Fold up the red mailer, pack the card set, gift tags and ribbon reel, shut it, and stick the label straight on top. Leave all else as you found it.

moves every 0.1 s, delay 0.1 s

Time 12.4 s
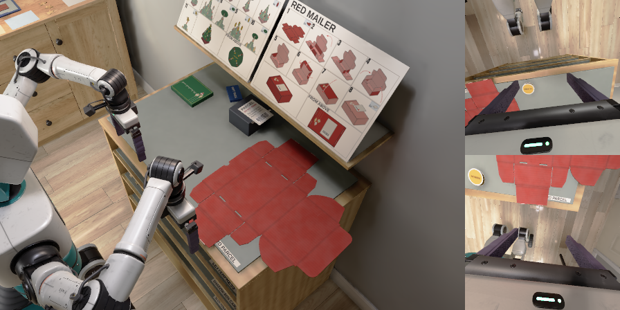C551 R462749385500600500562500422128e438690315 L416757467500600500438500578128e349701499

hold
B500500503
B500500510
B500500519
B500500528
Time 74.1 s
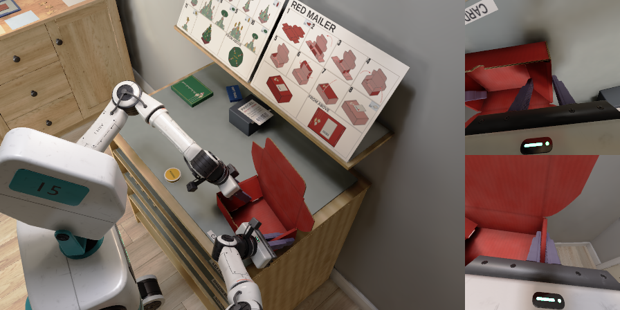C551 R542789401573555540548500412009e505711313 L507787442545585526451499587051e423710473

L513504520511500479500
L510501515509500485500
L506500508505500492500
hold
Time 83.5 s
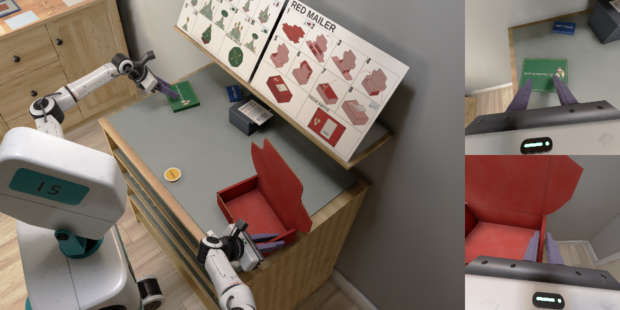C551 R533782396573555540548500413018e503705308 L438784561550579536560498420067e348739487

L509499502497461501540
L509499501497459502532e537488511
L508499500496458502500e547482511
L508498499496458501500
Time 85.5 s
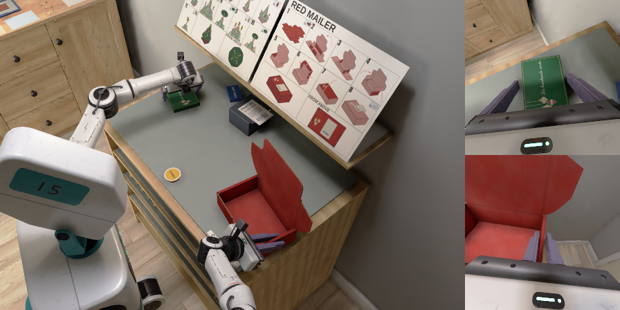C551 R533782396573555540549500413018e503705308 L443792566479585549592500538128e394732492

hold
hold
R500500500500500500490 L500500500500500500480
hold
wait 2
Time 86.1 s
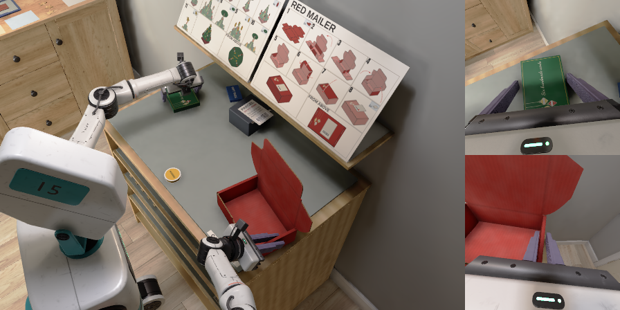C551 R533782396573555540549500413018e503705308 L443793566480585549592500538124e394732492

hold
L500500500500500500496
hold
R500500500500499500497 L500500500500500500495
R500500499 L500497499
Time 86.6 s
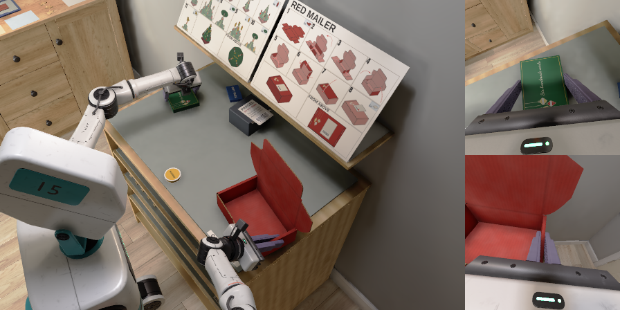C551 R533782396573555540549500413009e503705308 L443793566480585549592500538111e394732492

R502500494 L502488495
R504500490 L505479488500503500500
R505500488 L508476474500512500500
R505500489 L509478463500522500500
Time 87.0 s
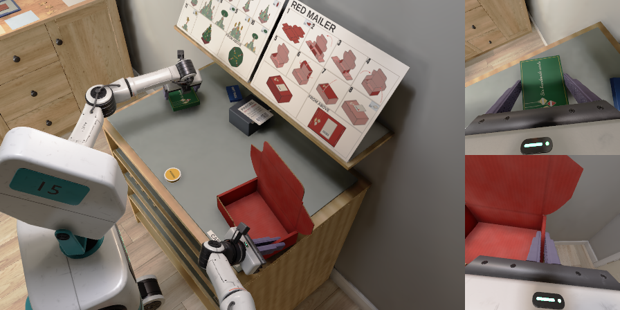C551 R534782394573555541549500413009e503706305 L445787562482585550594500534110e393731492

R503500493 L511481454500531500500
L514483447499537500500
L517485443499539501500
L519486442499539501500e470502496
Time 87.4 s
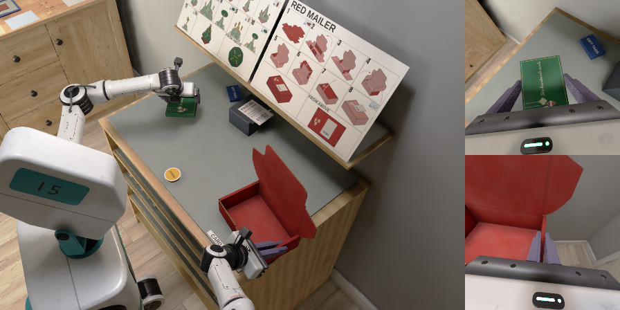C551 R535782391573555541549500413009e503706301 L450778541508584553599500486110e373730493

L522487441499538500500e478500496
L524489440499537500500
L525491440499537500500
L525491441499536500500
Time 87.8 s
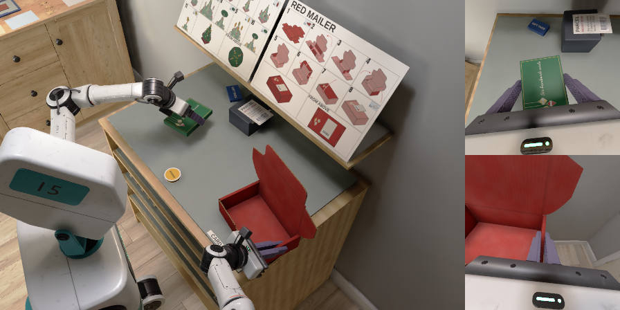C551 R535782391573555541549500413009e503706301 L460773515535584541575500434110e363731491

L526492441499535500500
L528493440500535500500
L528494440500533500500
L528495441499532500500e521488502
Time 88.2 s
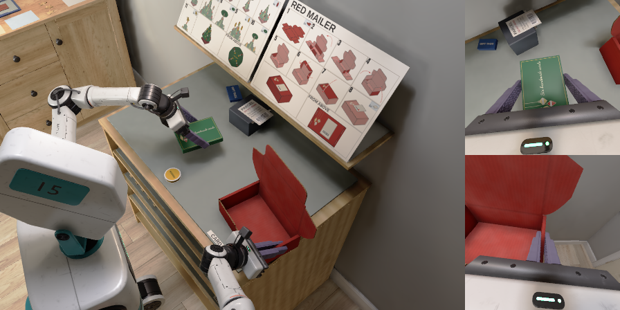C551 R535782391573555541549500413009e503706302 L471770489550585518532501405110e365731492

L529496443499532500500
L529496444500531500500
L529497443500530500500
L529497444499529499500
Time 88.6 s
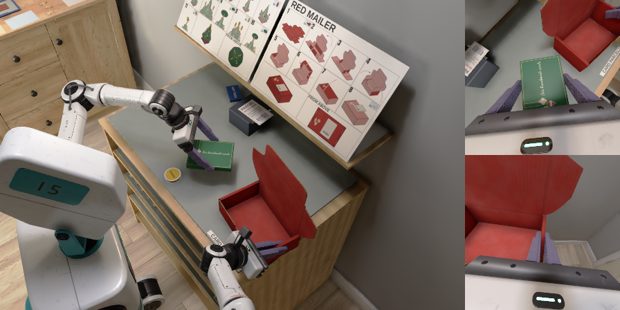C551 R535782391573555541549500413009e503706302 L484768464552585492484501401110e376726492

L529498445499528499500e544491494
L530499446500527500500e547491491
L531499447500527499500e551495487
L530500448500527499500
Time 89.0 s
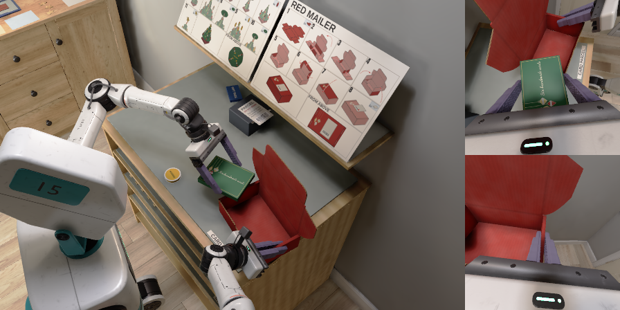C551 R535782391573555541549500413009e503706302 L497768439543585471444500417110e396722490

L530501449500526499500
L530501450500524499500
L524501460500520500500
L517500472500514499500
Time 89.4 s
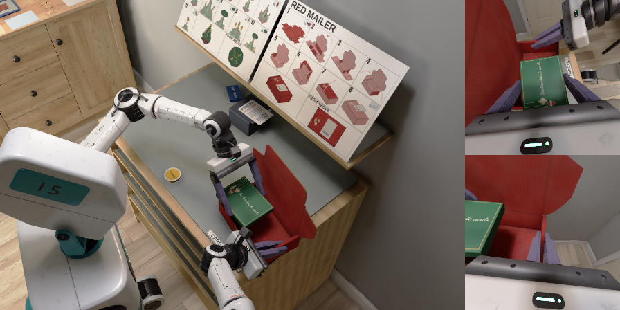C551 R535782391573555541549500413009e503706301 L509768417529585456417500444110e420723480

L509499486500507499500
hold
hold
hold
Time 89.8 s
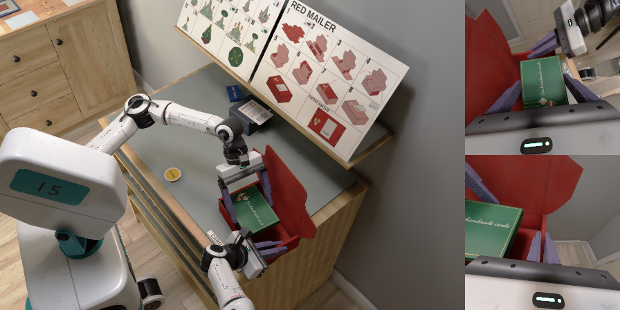C551 R535782391573555541549500413009e503706301 L513768411525585454412500453110e429724474

L503503502
L506506503500499500500
L509510504
L510513505500499500500
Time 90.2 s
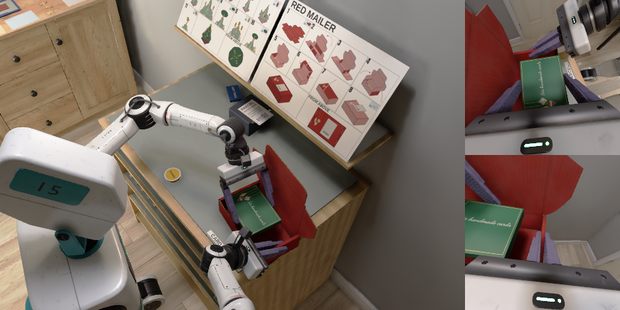C551 R535782391573555541549500413009e503706301 L514770412525585454412500452110e429724474

L507519504
L502524502500499499500
L500526500
L500525500e498509503
